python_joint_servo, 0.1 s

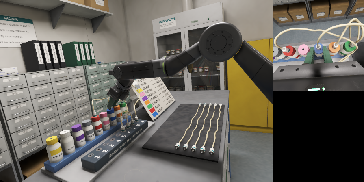R joints 1 52 39 1 47 -1, 878 -79 148, 67 0 -75, -1 -100 0, 23. Torso joints 339. Base. Camera 331 519 356, 53 -82 -19, -85 -52 -13
arm.servo_j([0.019, 0.911, 0.673, 0.013, 0.825, -0.018])
arm.gripper.move(0.023)
torso.move(0.339)
base.move(0.000, 0.000, 0.000)

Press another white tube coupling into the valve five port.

arm.servo_j([0.022, 0.870, 0.693, 0.019, 0.890, 0.027])
